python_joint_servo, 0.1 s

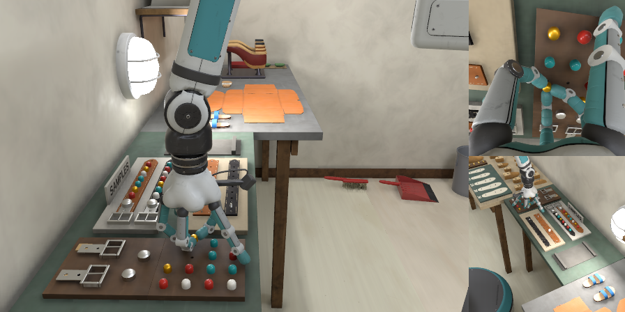R joints -36 69 94 1 17 -32, 468 298 8, 0 0 -100, 39 92 0, 10, tips 0 -12 132, 101 -33 140, 7 11 132, -8 10 132, -102 -33 139. Torso joints 867. Base. Camera 134 798 437, 41 -82 -40, -90 -44 -1
arm.servo_j([-0.627, 1.203, 1.633, 0.012, 0.301, -0.556])
arm.gripper.move(0.010)
arm.move_thumb(0.000, -0.012, 0.132)
arm.move_index(0.101, -0.033, 0.140)
arm.move_middle(0.007, 0.011, 0.132)
arm.move_ring(-0.008, 0.010, 0.132)
arm.move_little(-0.102, -0.033, 0.139)
torso.move(0.867)
base.move(0.000, 0.000, 0.000)

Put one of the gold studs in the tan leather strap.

arm.servo_j([-0.615, 1.158, 1.670, 0.006, 0.308, -0.554])
arm.gripper.move(0.000)
arm.move_thumb(0.000, -0.008, 0.129)
arm.move_index(0.101, -0.033, 0.139)
arm.move_middle(0.005, 0.007, 0.129)
arm.move_ring(-0.005, 0.007, 0.129)
arm.move_little(-0.100, -0.032, 0.141)
